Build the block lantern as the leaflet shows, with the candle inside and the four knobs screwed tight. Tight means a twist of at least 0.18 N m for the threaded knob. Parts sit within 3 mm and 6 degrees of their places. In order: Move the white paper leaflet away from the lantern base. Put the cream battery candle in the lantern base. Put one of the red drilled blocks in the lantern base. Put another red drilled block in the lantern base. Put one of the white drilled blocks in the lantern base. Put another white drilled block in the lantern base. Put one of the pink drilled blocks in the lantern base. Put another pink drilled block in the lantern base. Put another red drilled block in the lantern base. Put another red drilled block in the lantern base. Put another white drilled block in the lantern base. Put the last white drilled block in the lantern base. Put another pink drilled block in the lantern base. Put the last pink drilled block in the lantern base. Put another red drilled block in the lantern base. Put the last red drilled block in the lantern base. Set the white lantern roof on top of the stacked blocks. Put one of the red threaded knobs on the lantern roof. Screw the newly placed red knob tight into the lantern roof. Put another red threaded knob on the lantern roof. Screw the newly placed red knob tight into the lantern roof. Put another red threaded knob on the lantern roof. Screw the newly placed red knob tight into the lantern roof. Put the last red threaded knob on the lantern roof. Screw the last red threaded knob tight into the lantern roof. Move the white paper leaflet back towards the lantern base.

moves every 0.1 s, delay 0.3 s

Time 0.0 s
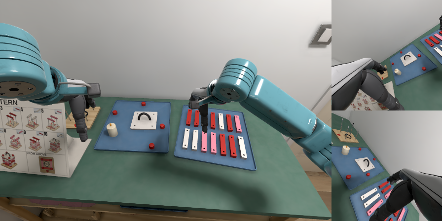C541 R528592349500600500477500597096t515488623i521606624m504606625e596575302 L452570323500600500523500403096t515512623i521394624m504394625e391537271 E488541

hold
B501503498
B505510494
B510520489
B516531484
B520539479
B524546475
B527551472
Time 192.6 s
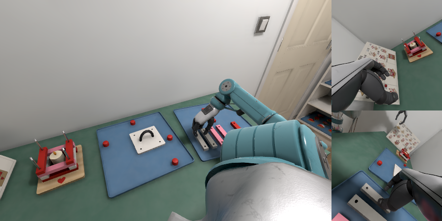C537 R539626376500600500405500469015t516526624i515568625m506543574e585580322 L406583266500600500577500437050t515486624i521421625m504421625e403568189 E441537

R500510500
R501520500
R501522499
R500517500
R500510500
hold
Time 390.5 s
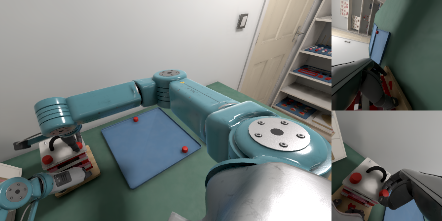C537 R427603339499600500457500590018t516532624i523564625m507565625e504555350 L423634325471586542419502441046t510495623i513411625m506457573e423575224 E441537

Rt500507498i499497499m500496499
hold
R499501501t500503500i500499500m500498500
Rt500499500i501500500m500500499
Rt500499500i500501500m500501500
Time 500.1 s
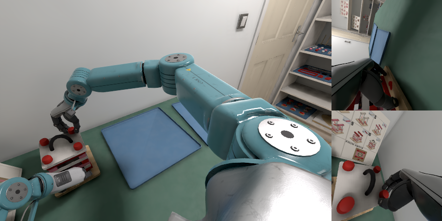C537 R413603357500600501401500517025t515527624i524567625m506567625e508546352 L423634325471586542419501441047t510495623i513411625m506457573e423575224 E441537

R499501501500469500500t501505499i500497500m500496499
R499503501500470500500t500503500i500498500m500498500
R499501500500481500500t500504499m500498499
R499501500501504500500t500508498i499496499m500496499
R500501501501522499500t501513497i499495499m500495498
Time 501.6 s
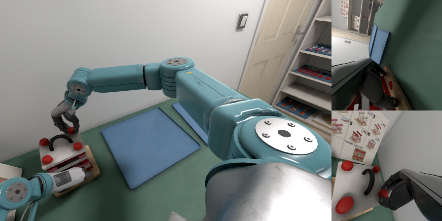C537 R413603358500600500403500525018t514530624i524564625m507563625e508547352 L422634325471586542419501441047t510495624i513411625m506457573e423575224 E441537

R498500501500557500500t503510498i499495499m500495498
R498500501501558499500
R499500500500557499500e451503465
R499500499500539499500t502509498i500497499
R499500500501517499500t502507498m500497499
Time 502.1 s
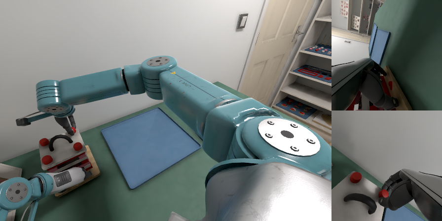C537 R413603358499600499462500592019t515530624i523564625m506563625e495546346 L423634325471586542419501441047t510496623i513411625m506457573e422575224 E441537

Rt502505499i500497499m500497499
hold
hold
R499501500t501503499i500498499m500498499
R499501500500496500500t500501500i500499500m500499500
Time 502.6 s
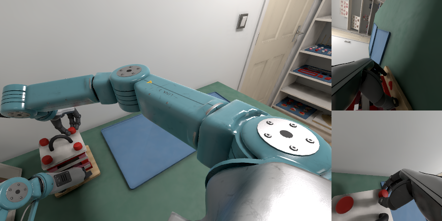C537 R413603357500600500517500599019t515530624i524564625m506563625e481547336 L423634325471586542419501441047t510496623i513411625m506457573e422575224 E441537

R499501501500477500500t500499500i500501500m500501500
R499501501500456500500t500498500i500501500m500502500
R500501501499445500500t500498500i500502500m500502500e545495531
R500501501499443500500t500497500i500503500m500502500
R501501501500444500500i500502500m500502500
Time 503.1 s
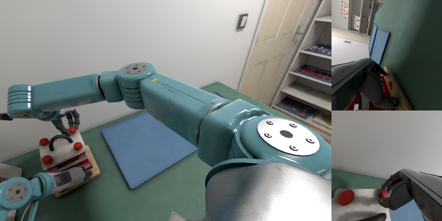C537 R413603358500600501495499600021t515529624i524565625m506565625e485547339 L423634325471586542419501441047t510495623i513411625m506457573e423575224 E441537

R501502501500446500500e533500515
R500502501499451500500
R500501502499457500500e511498504
R500501503499461500500i500501500
R499500503499462500500
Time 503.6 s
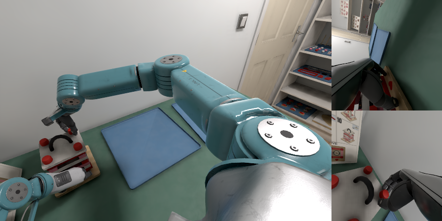C537 R413603357500600501412500548027t515526624i524567625m506568625e505545351 L423634325471586542419501441047t510496623i513411625m506457573e423575224 E441537

R499502502500461500500
R498501501500461500500t501504500i500497500m501497500
R499501501500465500500i500496500m501496500
R499501501500469500500t500502500i500498500m500499500e471511485
R499501501500471500500t500504499m500499499
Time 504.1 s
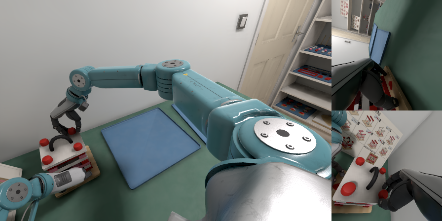C537 R413604358500600500402500478027t515526624i524568625m506568625e506549351 L422634325471586542419501441047t510496623i513411625m506457573e423575224 E441537

R499502500500476500500t500508498i499498500m500497499
R499500500501497500500t501513497i499496499m500495498
R500500500501517499500t501512497
R500500501500527500500t501513497i500495499m499495499
R499500500500530500500
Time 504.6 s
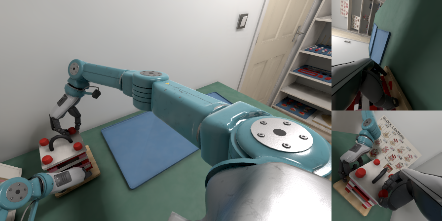C537 R413603358499600500424499435020t515529624i524565625m507564625e491552343 L423634325471586542419501441047t510496623i513411625m506457573e423575224 E441537

R499500500500534500500
R499501500500538500500t502510497m500496498
R499500500499540501500t502507498i499498499m500498499e516486507
R499500499499541501500t502505499i499499499m500499499
R499501499499541500500t502504499e498487500
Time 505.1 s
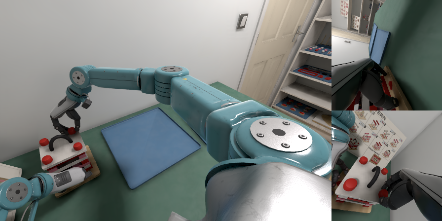C537 R413603358501600501402501483018t514530624i524564625m506563625e504552350 L423634325471586542419501441047t510496623i513411625m506457573e423575224 E441537

R499501500500544500500
R498500500500550500500t502507498i500496499m500497499
R498500500500554500500t503511497i499495499m500495498
R498500500500557500500t503512497i499494499e460499481
R498500501500558500500m500495498
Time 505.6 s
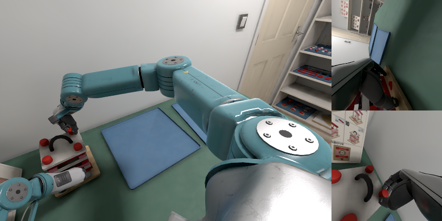C537 R413604358500600500417500556019t514530624i523565625m506564625e507547352 L422634325471586542419501441047t510496623i513411625m506457573e423575224 E441537

R498500501500558499500
R499500500500537499500t502507498i500498499m500498499
R499500500501493499500t500501500i500501500m500501500e504497503
R499500501500458500500t500499500i500501500m500501500
R501500501499445499500t500498500i500502500m500501500
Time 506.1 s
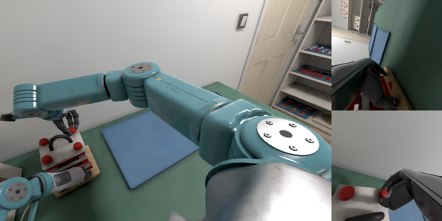C537 R413603358499600500495500600018t514530624i523563625m506562624e487547341 L423633325470586542420501441047t510496623i513411625m506457573e422575224 E441537

R501501501500444499500t500498500i500503500m500502500e544497524
R500501500500444500500
R500501501499447500500i500501500e529497512
R501501502499453499500
R500501502499458500500
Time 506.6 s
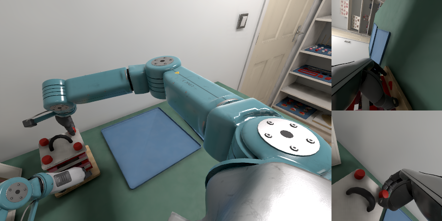C537 R413603357500600501432499573024t514527624i523567625m506565625e500546349 L423634325471586542419501441047t510495623i513411625m506457573e422575224 E441537

R500501502499460500500
R499501503499461500500
R499501502500461500500t500499500m500501500
R499501501500463501500t501503500i500496500m501497500
R499500501500467501500t501505499i500499500m501499500
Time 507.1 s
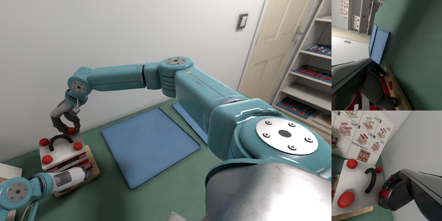C537 R413603358501600500400501500025t514527624i523567625m506566625e508547352 L423634325470586542419501441047t510496623i513411625m506457573e423575224 E441537

R499501501500470500500t501502500
R499501501500471499500t500502500i500499500
Rt500506498i500497499m500498499
R499501500501506500500t501512497i500494499m499495499
R500501501501522500500t501513496m499495498
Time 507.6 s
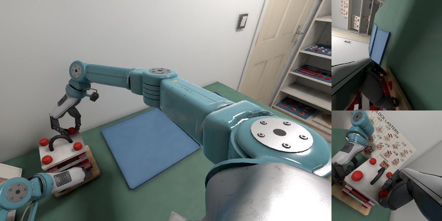C537 R413603358500600500418500443022t516529624i524566625m507566625e496552346 L422634325470586542419501441047t510496623i513411625m506457573e423575224 E441537

R500501500500528500500
R499501500500532500500t501512497i499495499m500495499
R499500500500536500500m500495499
R499500500500539500500
R499501500500540500500t502511497e511484505
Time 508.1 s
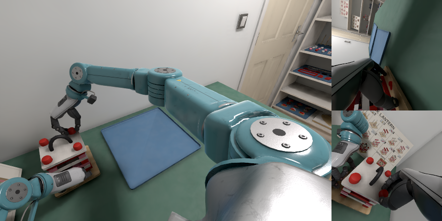C537 R413603358500600500410500457018t515531624i524564625m506564624e500552348 L422634325471586542419501441047t510496624i513411625m506457573e422575224 E441537

R499501500499540501500t502509498i499497499m500496499
R499501500499540501500t502508498m500497499
R499501501499544500500t502507498i499498499e487493496
R499501501500549500500t502506499m500497499
R499501501500554500500t502505499
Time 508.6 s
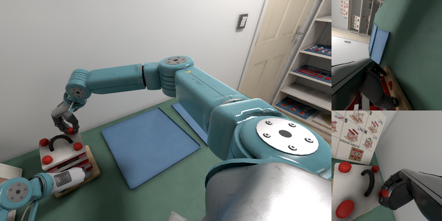C537 R413603358500600500405500531018t515531624i524563625m506564625e508547352 L422634325471586542419501441047t510496623i513411625m506457573e423575224 E441537

R499501501500557500500t502507498
R499501501500558499500t501508498i500497499m500496498e453501472
R499501501500557499500
R499500500500529499500t501504500i500498500m500498500
R500500500500484499500t501500500i500501500m500500501
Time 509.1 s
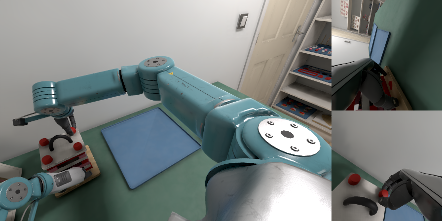C537 R413603357499600500468500595019t515530624i523563625m506564625e496545347 L423634325471586542419501441047t510496623i513411625m506457573e422575224 E441537

R501500501500454499500t501498500i500501500m500501500e539495527
R501501501500444500500t500498500i500502500m500502500
R500501501499443500500t499498500i500503500m500503500e543497523
R501501501499444500500t499498500
R500501501500448500500t499498500m500501500
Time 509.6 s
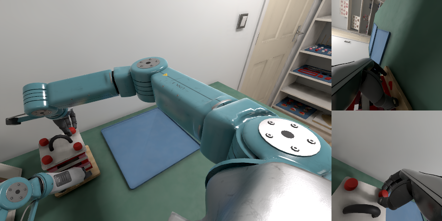C537 R413603357500600500463500593022t516528625i524565625m506565625e492545344 L422634324470586542419501441047t510496623i513411625m506457573e422575224 E441537

R500501501500455500500m500501500e515499506
R499501502499459500500
R499500503499461500500t500499500
R499501503499461500500i500501501
R499501502500461500500t500502500m500499500
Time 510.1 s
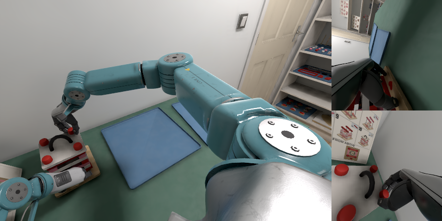C537 R413603357501600501403500526026t515526625i524567625m506568625e508545352 L423634325471586542419501441047t510496623i513411625m506457573e423575224 E441537

R499501501500463500500t500502500i500499500m500498500
R499501500500467500500t500506499m500497499e473514485
R499501500500470500500t500503500i500496500m500497500
R500502501500472500500t500504499i500498499m500499499
R499500501500488500500t500507498i499496499m500497499
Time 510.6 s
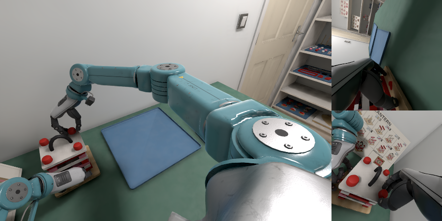C537 R413603358500600500409500459025t515527625i524567625m506567625e502550349 L423634325470586542419501441047t510495623i513411625m506457573e422575224 E441537

R499501501501511499500t501512496i499495498m500495498
R500501501501525499500
R500500501500529500500t501508498
R499500501500532500500e531493514
R499500500500537500500t501509498
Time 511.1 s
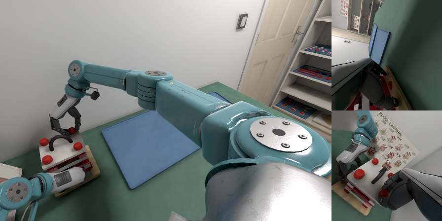C537 R413603358501600500417501445019t515531624i523564624m506565624e493553344 L422634325470586542419501441047t510496623i513411625m506457573e423575224 E441537

R500500500500540501500t501511497i499496499
R500500500499540501500e511484506
R499500500499540500500i499495499m500495498
R499500500499541500500
R499500500500546500500
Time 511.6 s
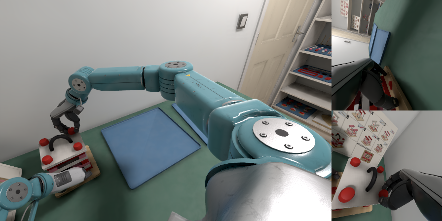C537 R413603358501600501400501499018t515531624i524564624m506564625e508550352 L423634325471586542419501441047t510496623i513411625m506457573e423575224 E441537

R499500501500552500500
R498500501500556500500e464498483
R498500501500557500500
R499500501500558500500
R499500501500555500500
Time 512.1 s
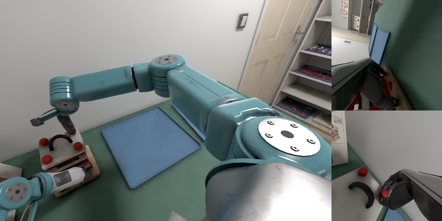C537 R413603357500600500437500578018t515531624i524564625m506564624e503545350 L423633325471586542419501441047t510496623i513411625m506457573e422575224 E441537

R500500500500537499500
hold
R500500500500504499500
hold
hold
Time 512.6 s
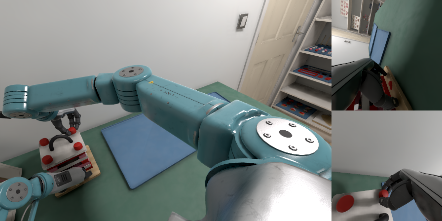C537 R413603357499600500516500599018t514531624i524563625m506564624e483547337 L423634325471586542419501441047t510495623i513411625m506457573e423575224 E441537

Rt503511497
hold
hold
R500499500
Re499495500
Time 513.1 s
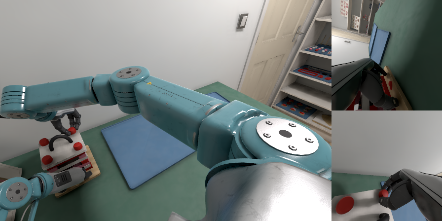C537 R413603357500600501518499598018t515531624i524563625m506564624e481548335 L423634325471586542419501441047t510496623i513411625m506457573e423575224 E441537

hold
Rt501507498i499497499m500497499
hold
Rt501504499i500498499m500498499
R499500500t500501500i500499500m500499500
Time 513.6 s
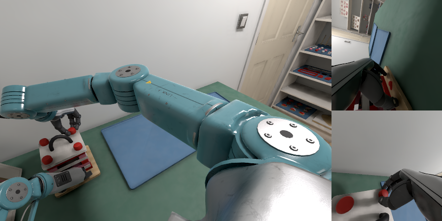C537 R413603357500600500518500598019t516531624i523564625m506565625e481547335 L423634325471586542419501441047t510496623i513411625m506457573e423575224 E441537

R499500501499489500500t500499500i500501500m500501500
R499501501499467500500t500498500m500501500
R500501501500450500500t500498500i500502500m500502500
R501501501500444500500e546495530
R501501501500443500500i500501500
R501502500499444500500m500500499
R500501501499447500500t500499500e528500512
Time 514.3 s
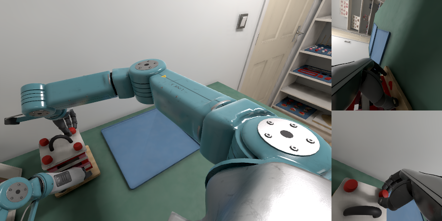C537 R412603357500600500467500594023t516528624i524566625m506567625e491546343 L422634325470586542419501441047t510496623i513411625m506457573e423575224 E441537

R500501502499453500500t500498500m500501500
R500501502499459501500m500500501e509500504
R500502502499461501500i500501500
R499501502500461500500
R499501502500461500500
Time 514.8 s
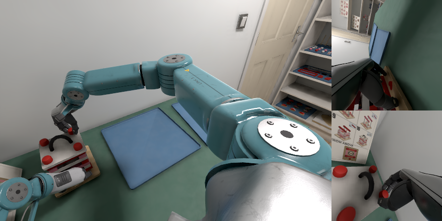C537 R413603357501600500404501528025t516527624i524567625m506568624e507545352 L422634325471586542419501441047t510496623i513411625m506457573e423575224 E441537

R498501501500462500500t499504500i500497500m500496500
R499501501500466500500e473514486
R499501500500469500500
R499502501500471500500t500502499i500501500m500500499
R499501500500485500500t501506498i500499499m500498498
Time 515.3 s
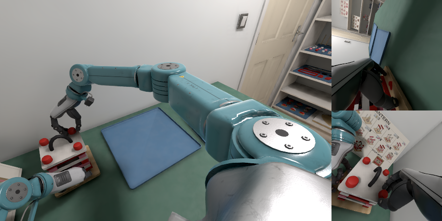C537 R413603358500600500408500461024t515527624i524566625m506566625e503550350 L423633325471586542419501441047t510496623i513411625m506457573e422575224 E441537

R500501500501508500500t501511497i499497499m500496498
R501501502501524499500t501513497m500496499
R500500501500530500500t501508498i500499500
R499500500500534500500t501507498i500497499
R499500500500537500500t501509498m500494498
